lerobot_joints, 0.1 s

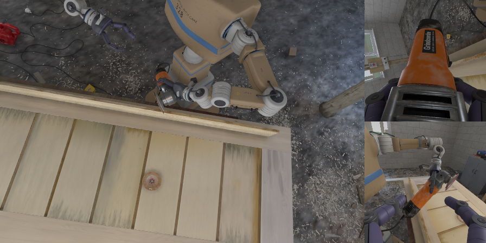R joints 103 10 -88 42 -65 77 124, 435 9 1317, -40 88 -27, 90 42 6, 64, tips 0 -41 146, 0 40 146. L joints 95 73 -87 121 -43 24 79, 385 203 1183, 23 -78 -59, -18 56 -81, 50, tips 0 36 145, 0 -31 147. Torso joints 619. Camera 747 646 2216, -30 -24 -93, -79 60 10
{"right_j1.pos": 102.8, "right_j2.pos": 9.6, "right_j3.pos": -88.2, "right_j4.pos": 42.0, "right_j5.pos": -65.2, "right_j6.pos": 77.1, "right_j7.pos": 124.4, "right_grip.pos": 51, "right_thumb_x.pos": 0.0, "right_thumb_y.pos": -40.6, "right_thumb_z.pos": 146.1, "right_index_x.pos": 0.0, "right_index_y.pos": 40.3, "right_index_z.pos": 146.4, "left_j1.pos": 95.0, "left_j2.pos": 73.0, "left_j3.pos": -86.9, "left_j4.pos": 121.0, "left_j5.pos": -43.1, "left_j6.pos": 23.7, "left_j7.pos": 79.1, "left_grip.pos": 40, "left_thumb_x.pos": 0.0, "left_thumb_y.pos": 36.2, "left_thumb_z.pos": 144.8, "left_index_x.pos": 0.0, "left_index_y.pos": -30.6, "left_index_z.pos": 146.9, "t1.pos": 618.6}

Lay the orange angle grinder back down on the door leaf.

{"right_j1.pos": 102.7, "right_j2.pos": 9.7, "right_j3.pos": -88.0, "right_j4.pos": 42.2, "right_j5.pos": -65.3, "right_j6.pos": 77.0, "right_j7.pos": 124.3, "right_grip.pos": 51, "right_thumb_x.pos": 0.0, "right_thumb_y.pos": -40.7, "right_thumb_z.pos": 146.1, "right_index_x.pos": 0.0, "right_index_y.pos": 40.1, "right_index_z.pos": 146.4, "left_j1.pos": 96.1, "left_j2.pos": 74.1, "left_j3.pos": -86.1, "left_j4.pos": 120.4, "left_j5.pos": -46.4, "left_j6.pos": 22.8, "left_j7.pos": 87.4, "left_grip.pos": 28, "left_thumb_x.pos": 0.0, "left_thumb_y.pos": -0.3, "left_thumb_z.pos": 132.0, "left_index_x.pos": 0.0, "left_index_y.pos": 18.6, "left_index_z.pos": 120.2, "t1.pos": 618.9}
